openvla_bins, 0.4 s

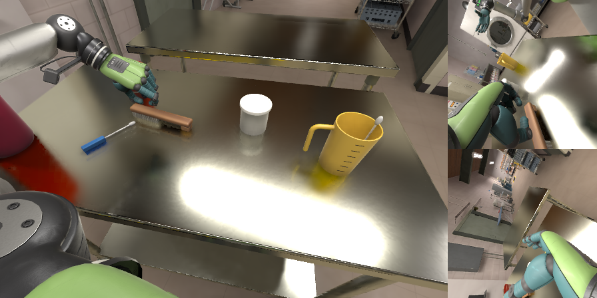R 353 -109 205, -78 -52 36, 56 -31 77, 96, tips 15 -12 123, 21 106 124, 4 106 125, -13 107 122, -28 104 102. L -204 -122 577, 26 49 83, -90 -20 40, 12, tips 18 -28 107, 18 -66 108, 7 -44 74, -10 -41 66, -21 -39 60. Camera 1450, 0 -67 -74

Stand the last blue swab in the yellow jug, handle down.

128 128 128 128 128 128 255 128 128 128 128 128 128 128 128 128 128 128 128 128 128 128 75 133 151 163 158 156 32 128 128 128 128 128 128 128 128 128 128 128 128 128 128 128
